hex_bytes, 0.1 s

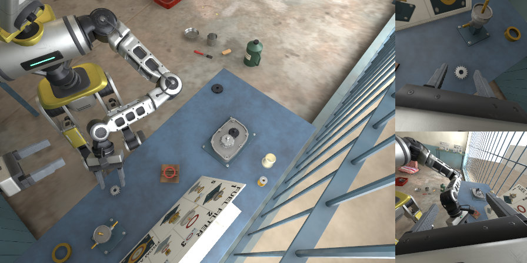R -380 590 241, 72 24 65, 69 -38 -61, 110. L -296 847 228, 9 77 -64, -99 0 -14, 60. Base. Camera 905, 1 89 46, 100 -1 0

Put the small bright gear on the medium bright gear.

8008008008008008000007DE81585E800800800738800800800
